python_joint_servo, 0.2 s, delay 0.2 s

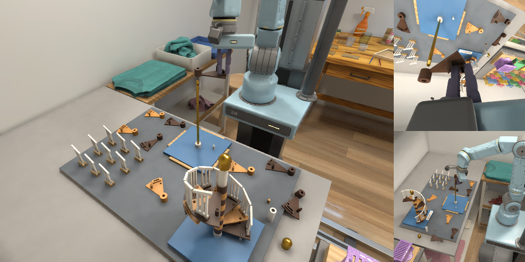R joints -15 -1 -17 119 -5 59 127, 435 12 313, 21 13 -97, -50 87 1, 9. Torso joints 503. Base. Camera 939 286 566, -63 -45 -64, -57 82 -1
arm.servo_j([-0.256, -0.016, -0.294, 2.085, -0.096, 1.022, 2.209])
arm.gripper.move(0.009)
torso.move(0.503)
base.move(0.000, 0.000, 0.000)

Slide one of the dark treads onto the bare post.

arm.servo_j([-0.254, 0.008, -0.291, 2.129, -0.059, 0.928, 2.221])
arm.gripper.move(0.000)
